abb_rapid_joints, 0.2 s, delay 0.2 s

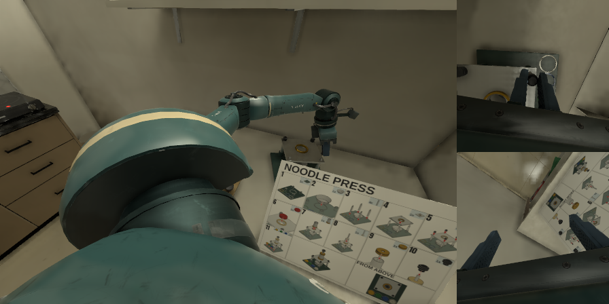R joints 132 27 -115 104 -55 79 -115, 407 -91 361, 0 0 -100, 0 100 0, 110. L joints 69 51 -67 66 -95 73 -26, 600 369 165, 26 -21 -94, -61 -79 1, 16. Torso joints 473. Base. Head 66 42. Camera 63 77 588, 30 69 -66, 92 -40 0
T_ROB_R: MoveAbsJ [132.0,27.0,-115.1,103.9,-54.7,79.5,-114.7], vmax, fine, tool0;
T_ROB_R: g_MoveTo 110.0;
T_ROB_L: MoveAbsJ [69.2,51.1,-66.7,66.3,-95.5,73.5,-26.5], vmax, fine, tool0;
T_ROB_L: g_MoveTo 16.5;
Set_torso [473.1];
Set_base [0.0,0.0,0.0];
Set_head [66.4,41.6];

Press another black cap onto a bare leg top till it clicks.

T_ROB_L: MoveAbsJ [68.1,49.9,-67.0,64.2,-95.7,71.9,-27.6], vmax, fine, tool0;
T_ROB_L: g_MoveTo 0.0;
Set_base [0.1,0.0,0.0];
